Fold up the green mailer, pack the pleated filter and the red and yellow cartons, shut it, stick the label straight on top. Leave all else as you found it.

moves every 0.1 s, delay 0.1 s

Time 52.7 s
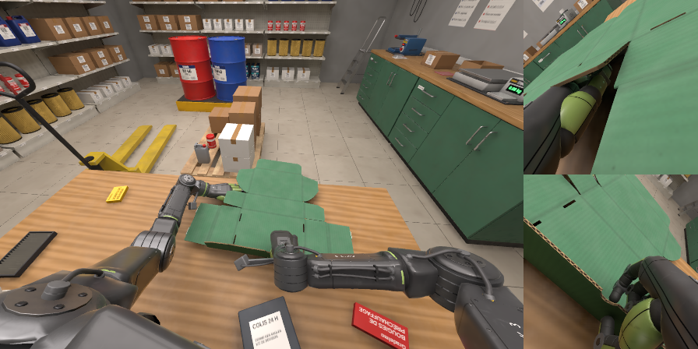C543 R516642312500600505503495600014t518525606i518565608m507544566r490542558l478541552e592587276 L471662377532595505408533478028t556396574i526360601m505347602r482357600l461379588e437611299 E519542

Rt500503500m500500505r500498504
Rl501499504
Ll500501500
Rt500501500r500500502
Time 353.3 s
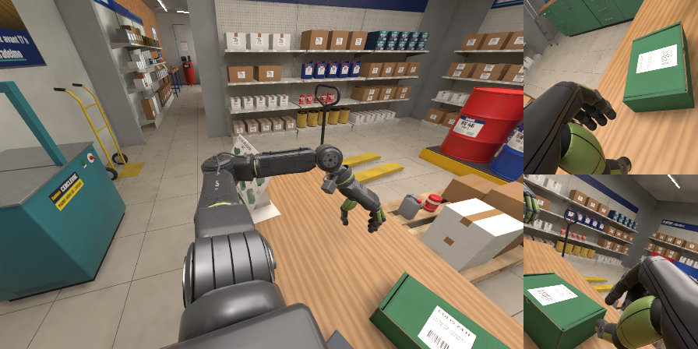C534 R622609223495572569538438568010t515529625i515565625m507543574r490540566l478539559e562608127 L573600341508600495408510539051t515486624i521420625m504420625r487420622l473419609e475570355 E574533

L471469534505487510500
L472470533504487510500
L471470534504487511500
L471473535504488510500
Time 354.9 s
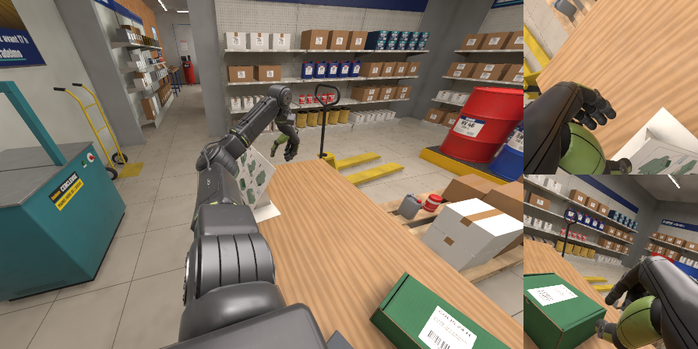C534 R622609223495573569538438568010t515529625i515565625m507543574r490540566l478539559e563608126 L523582407461592503411463474052t515487624i521420625m504420625r487419622l473417609e474561355 E574533

L475508536503493506500
L485504520
L494500506
hold
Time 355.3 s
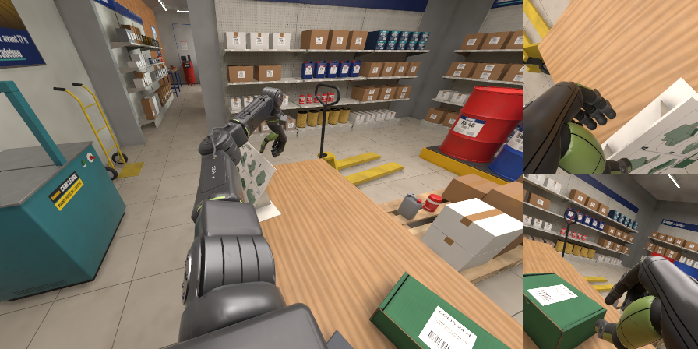C534 R622609223495573569538438568010t515529625i515565625m507543574r490540566l478539559e563608126 L512585424452588501418456463052t515487624i521420625m504420625r487419622l473417609e477552356 E574533

L499499498501500500500
hold
L499499499
L497502498t500494500i500505500m500505500r500505500l500504500
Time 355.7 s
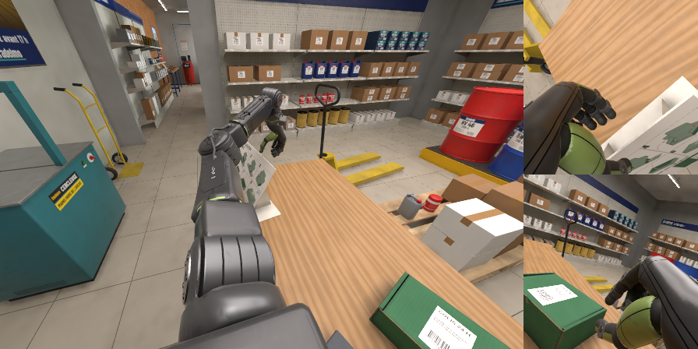C534 R622609223495573569538438568010t515529625i515565625m507543574r490540566l478539559e563608126 L512586424452588502418456463052t515487624i521420625m504420625r487419622l473417609e477553356 E574533

L493509496
L489516495m500505500r500505500l500504500
L487518494t500496500i500504500m500505500r500504500l500504500
L487518494t500499500i500501500m500501500l500505500
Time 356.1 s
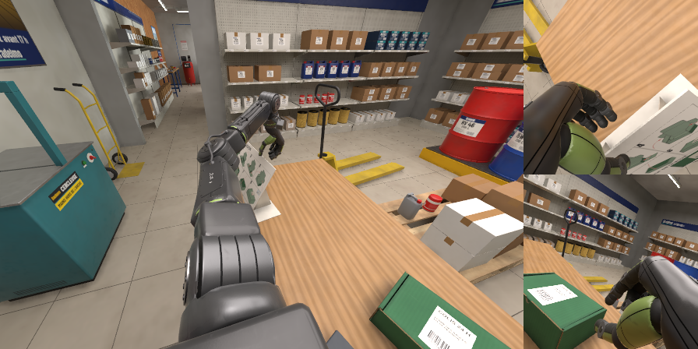C534 R622609223495573569538438568010t515529625i515565625m507543574r490540566l478539559e562608126 L509590423452588502418456463042t515482624i521424625m504425625r487424622l473421609e475559356 E574533

L487518494t501489498i500506499m500503499r500502500
L489515495t500498500i500501500m500501500
L494508496t501489498i500506499m500505499
L498501498t500504501i500499501m500500501
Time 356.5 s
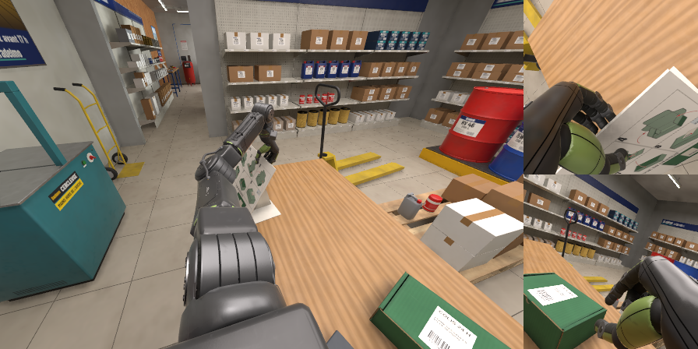C534 R622609223495573569538438568010t515529625i515565625m507543574r490540566l478539559e563608126 L504598422452588502418456463031t515475623i521429625m504428625r487427622l473426609e472570354 E574533

Lm500499500
Lt499500501i500502501m500504500r500505500l500505500
Li500505500
Li500505500m500505500r500505500l500505500
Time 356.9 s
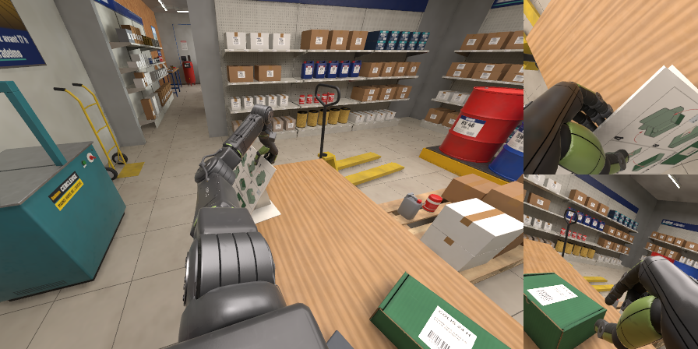C534 R622609223495573569538438568010t515529625i515565625m507543574r490540566l478539559e563608126 L504599421452588502418456463033t515477624i521429625m504429625r487427622l473426609e472570354 E574533

Lt500496500i500505500m500505500r500505500l500505500
Lt500497500i500505500m500504500r500505500l500505500
Lt500497500i500505500m500505500r500505500l500505500
Lt500497500i500506500m500505500r500505500l500506500
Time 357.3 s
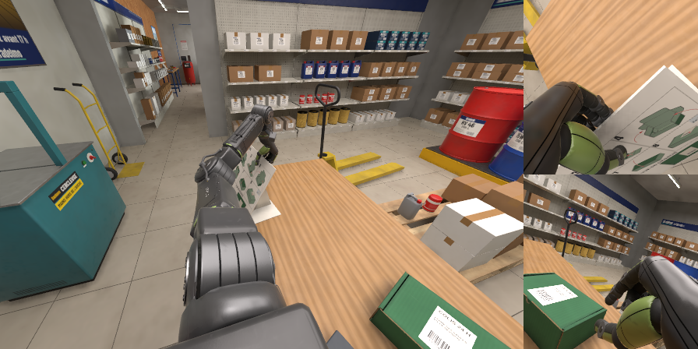C534 R622609223495573569538438568010t515529625i515565625m507543574r490540566l478539559e563608126 L504599421452588502418456463021t515472624i521435626m504436625r487434622l472433609e472570354 E574533

Lt500496500i500505500m500505500r500505500l500506500
Lt500496500i500506500m500505500r500505500l500506500
Lt500496500i500506500m500505500r500505500l500506500
Lt500496500i500506500m500505500r500505500l500506500
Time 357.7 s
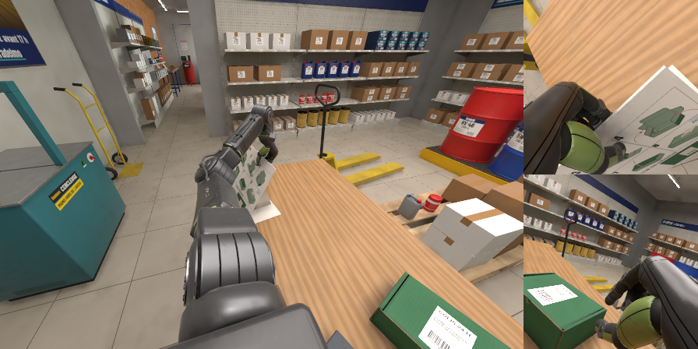C534 R622609223495573569538438568010t515529625i515565625m507543574r490540566l478539559e563608126 L504599421452588502418456463009t515467624i521443626m504442625r487441622l472441609e472570354 E574533

Lt500496500i500505499m500505500r500506500
Lt500496500i500504499m500504500
Li500502500
Lt501488496i500507498m500502498r500505500l500504500
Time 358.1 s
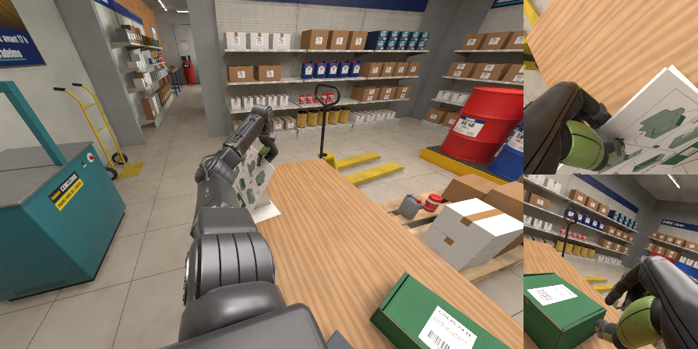C534 R622609223495573569538438568010t515529625i515565625m507543574r490540566l478539559e563608126 L504599421452588502418456463001t515464624i521448626m504447626r487447622l472447609e472570354 E574533

Lt503475488i499515493m501506496r501504498
Lt505463479i498521489m501510494r501507497
Li497519490m501509495r501507497l502503499
Li496520490r501505497l502503499
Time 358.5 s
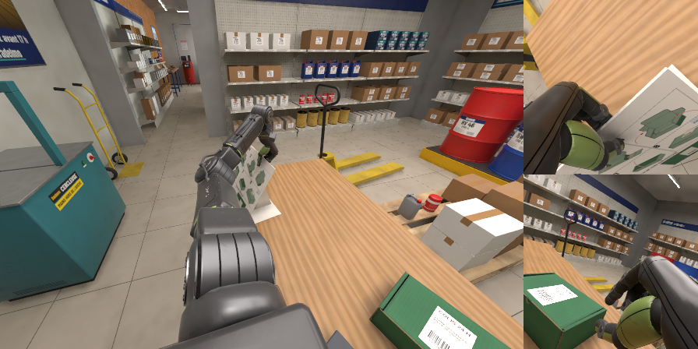C534 R622609223495573569538438568010t515529625i515565625m507543574r490540566l478539559e563608126 L504599421452588502418456463000t516462624i523450625m504449624r488449622l472449610e472570354 E574533

Lr501506497
Lt505465481
Li498521489
hold
hold
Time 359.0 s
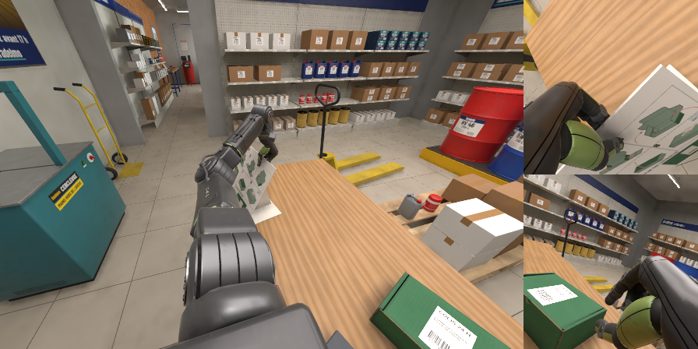C534 R622609223495573569538438568010t515529625i515565625m507543574r490540566l478539559e563608126 L504599421452588502418456463000t515461623i521450625m504449624r487450622l472450610e472570353 E574533

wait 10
L501497498
Lm500508496r502507497l502503498
hold
hold
L504491492
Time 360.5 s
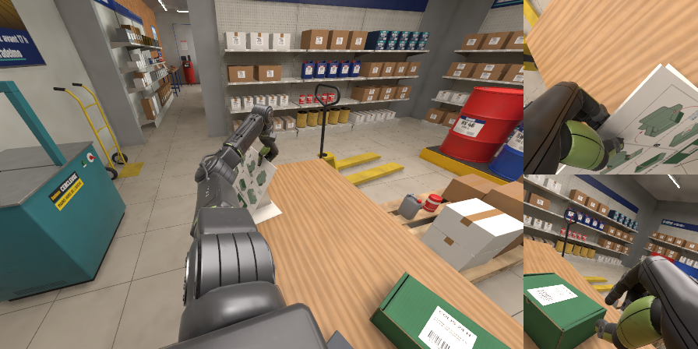C534 R622609223495573569538438568010t515529625i515565625m507543574r490540566l478539559e563608126 L504599421452588502418456463000t515461624i521449625m503449624r487450622l472450609e472570354 E574533

L508486483501500500500
L514488471501501500500
L518494463501502500500i498522489l501500500
L519497460500502500500
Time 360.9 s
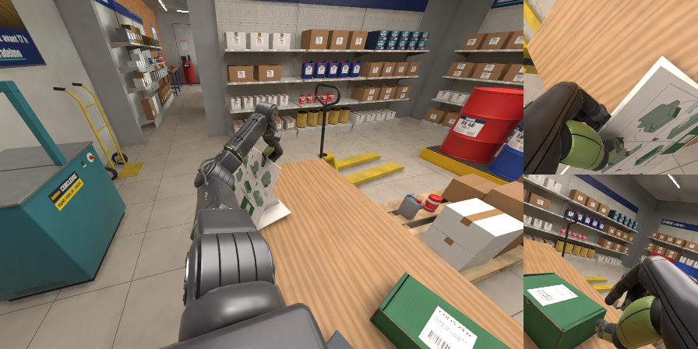C534 R622609223495573569538438568010t515529625i515565625m507543574r490540566l478539559e563608126 L509595412452588503418457464000t516461624i521449625m503450625r488451622l473452608e471573353 E574533

L519498459500502500500e494512495
L520499459e489501496
L519499459500501501500e487493497
L520498458499502501500e490491499
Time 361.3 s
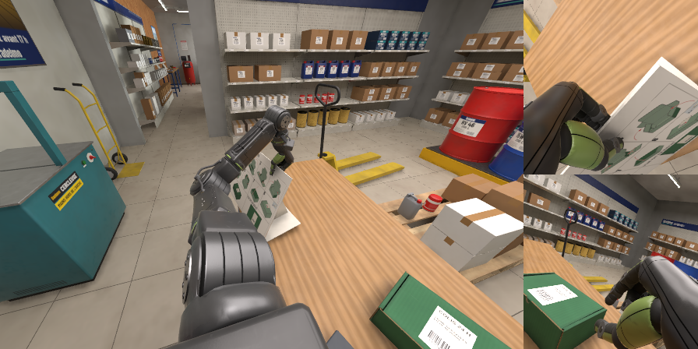C534 R622609223495573569538438569010t515529625i515565625m507543574r490540566l478539559e563608126 L517595398453588504417457466000t515461623i520449626m503449625r488451622l473452608e468579350 E574533

L520499459499502500500e496495500
L520499459500502500500
L520498459500502500500
L520499459500502500500
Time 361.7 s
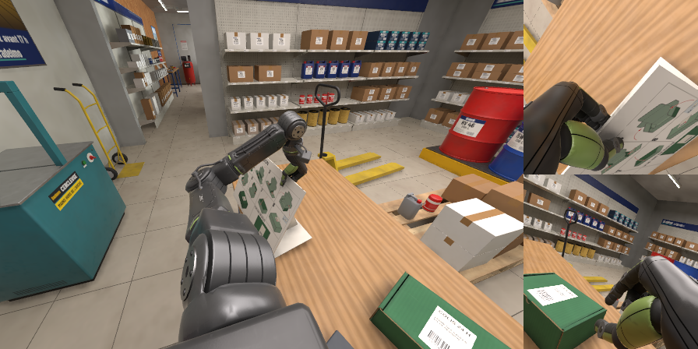C534 R622609223495573569538438568010t515529625i515565625m507543574r490540566l478539559e563608126 L525595381453588506416457468000t515461623i520449626m503449625r488451622l474452608e466577350 E574533

L520499459500502500500
L520498459499502500500
L520498460
L520499460500502500500
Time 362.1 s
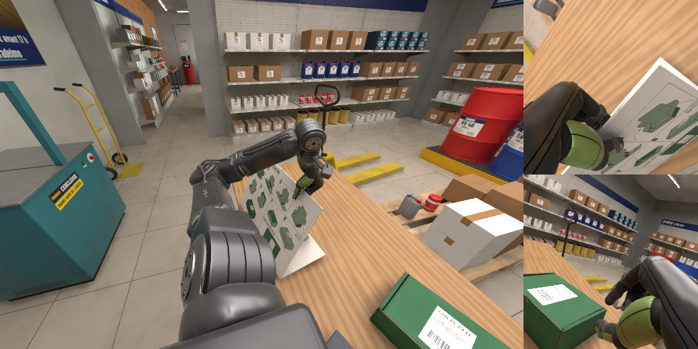C534 R622609223495573569538438569010t515529625i515565625m507543574r490540566l478539559e563608126 L535595361453588507415456472000t515461623i520449626m503450625r488451622l474452608e468573352 E574533

L520499458
L519498459500502500500
L519499461500502500500
L513504472
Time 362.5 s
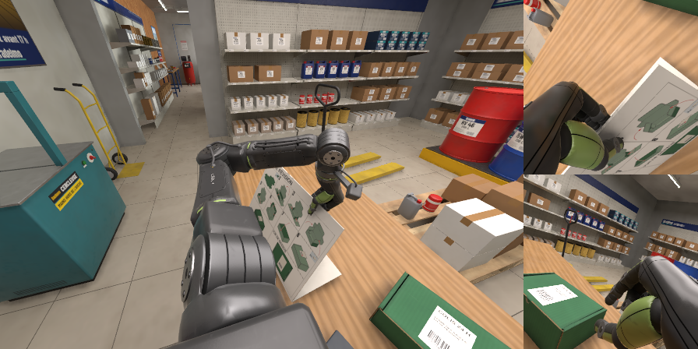C534 R622609223495573569538438569010t515529625i515565625m507543574r490540566l478539559e563608127 L544596344453588509414456474000t515461623i520449626m503450625r488451622l474452608e474560356 E574533

L507509484
L502507493
Lt504466482m502507497r501505497l499500500
hold
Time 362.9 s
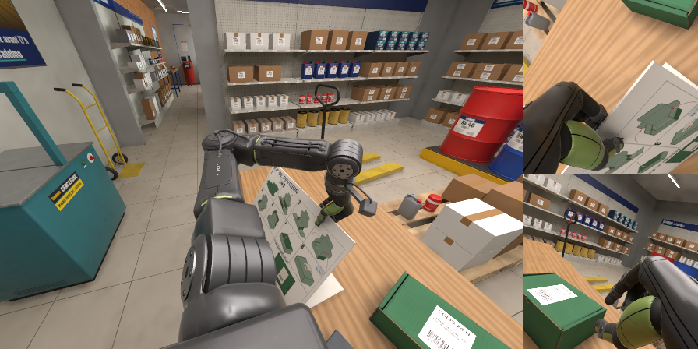C534 R622609224495573569538438568010t515529625i515565625m507543574r490540566l478539559e562608127 L547598338453588509414456475000t515461623i520449626m503450625r488451622l473451609e478552357 E574533

hold
hold
Ll501501500
L499500500
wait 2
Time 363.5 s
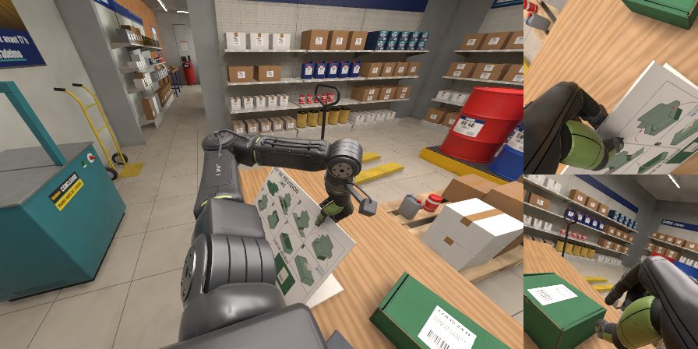C534 R622609223495573569538438568010t515529625i515565625m507543574r490540566l478539559e562608127 L547599338453588509414456475000t515461623i520449626m505449625r488451621l473451609e478552357 E574533

hold
R496496495t500488500i500512500 Lt501482493i500512495m500504498r500502499
R493493491t500476500i500524500 Lt501500500i500501500m500501500r500501500l500499500
R491492489t500466500i500533500 L498499499t500502500i499498500m500498500r500498500l500498500
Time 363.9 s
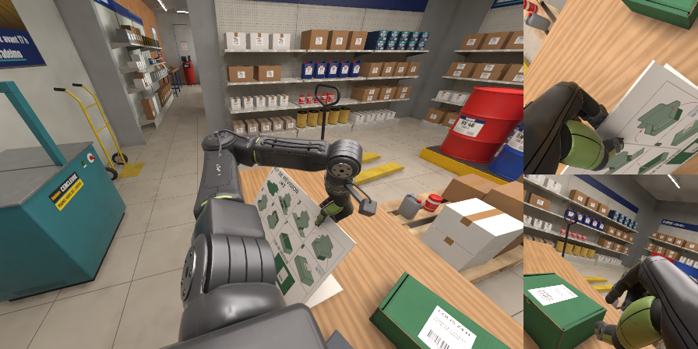C534 R621608222495573569538438568019t515523625i515571625m507543574r490540566l478539559e562608126 L547599338453588509414456475000t515462624i521449626m505449625r488451622l474451609e478552357 E574533

R491492489t500473499i500526499 Lt500503500i499495501m500496500r500495500l500496500
R492492489t500481497i500517498 Lt499509499i500488499m500490500r500489500l499486501
R492492490i500508498 Lt499521500i500476498m500481500r500476501l499474500
R492493490 Lt500516501i500481499m499486500r500481500l499482501
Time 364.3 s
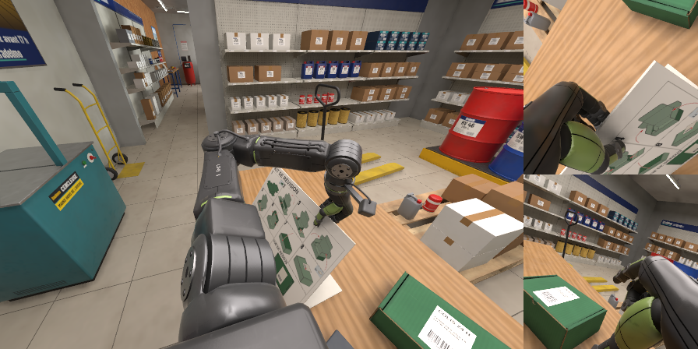C534 R618605218495573569538438568065t515492624i515602625m507543574r490540566l478539559e559605121 L547599338453588509414456475006t516466624i520443626m505445625r488445622l473445609e478552357 E574533

R492492490 L500497500t500501501i500497500m499495500r500495499l500494499
R492492489 L506486502t500505500i501494500m499489500r500492499l500491499
R491492489 L513475504t500509500i501491500m500486500r500488500l500489499
R491493489 L516468504m500487500
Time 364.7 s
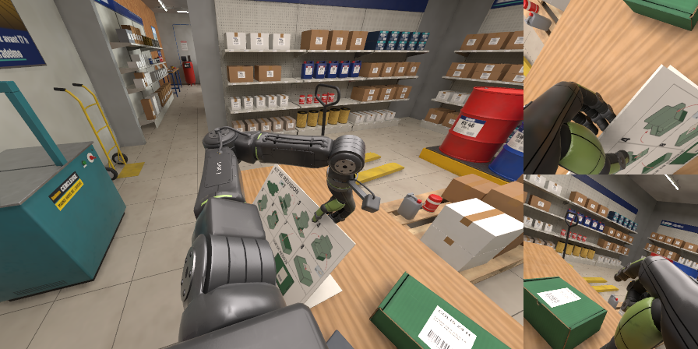C534 R615602214495573569538438568071t515488623i515606623m507543574r490540566l478539559e556603117 L548597339453588509414456475033t515478625i521429625m504430626r487429622l473427609e480550357 E574533

R492493490 L516465503t500503500i500498500m500498500r500498500l500498500
R492492490 L513460500t500510500i500490500m500490500r500491500l500492500e514474496
R492492490 L511455496t500521500i500480500m500479500r500481500l500483496
R491492490 L509452492t500523499i500476499m500476500r500476500l500482494
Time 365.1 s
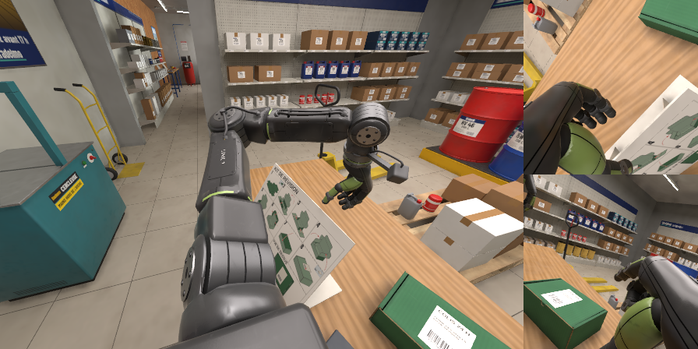C534 R611599210495573569538438568071t515488623i515606623m507543574r490540566l478539559e552600113 L556579340453588509414456475062t515492625i521414626m504414626r487414622l472412609e485537356 E574533

R492493490 L507453491t500516498l500487494
R495495493 L503470493
hold
hold
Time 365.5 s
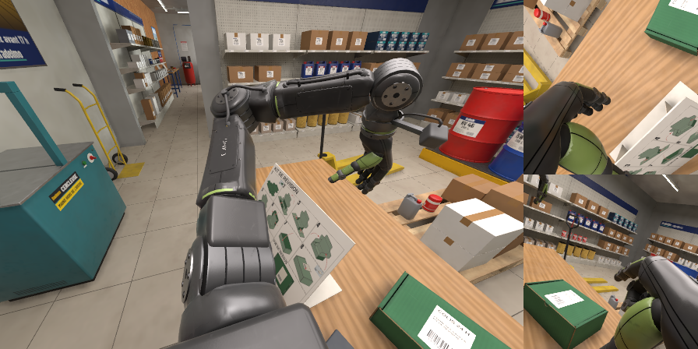C534 R609596207495573569538438568071t515488623i515606623m507543574r490540566l478539559e549598111 L558564337453588509414456475096t515512623i521394624m504394626r487394622l472396603e490526352 E574533

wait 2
R499499500
hold
R500499500
hold
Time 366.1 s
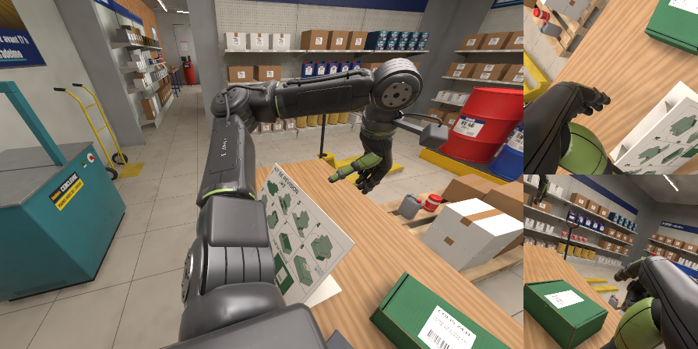C534 R609596207495573569538438569071t515488623i515606623m507543574r490540566l478539559e549598111 L558564337453588509414456475096t515512623i521394624m504394626r487394622l472396602e490526352 E574533

hold
hold
hold
hold
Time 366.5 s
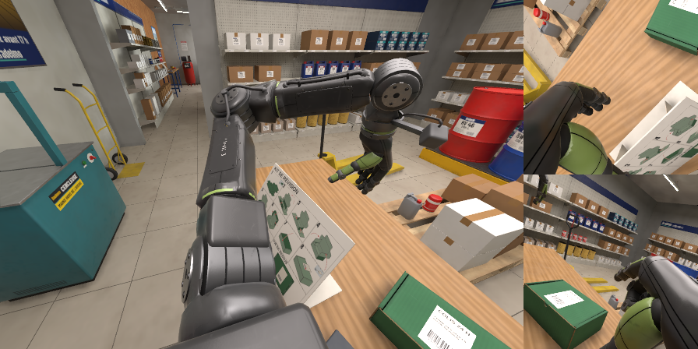C534 R609596207495573569538438569071t515488623i515606623m507543574r490540566l478539559e550598111 L558564337453588509414456475096t515512623i521394624m504394626r487394622l472396602e490526352 E574533

L499499500
hold
hold
hold
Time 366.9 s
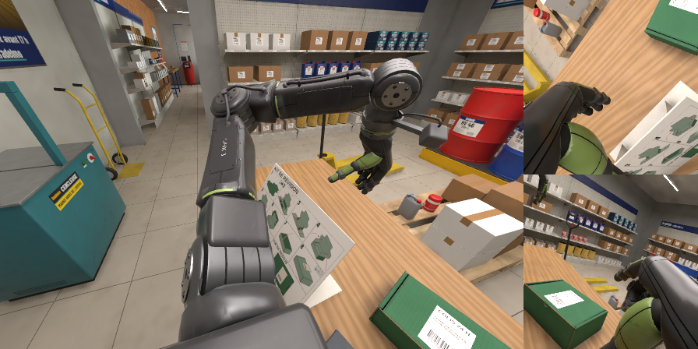C534 R609596207495573569538438569071t515488623i515606623m507543574r490540566l478539559e550598111 L558564337453588509414456475096t515512623i521394624m504394626r487394622l472396602e490526352 E574533

hold
hold
hold
hold
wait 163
done
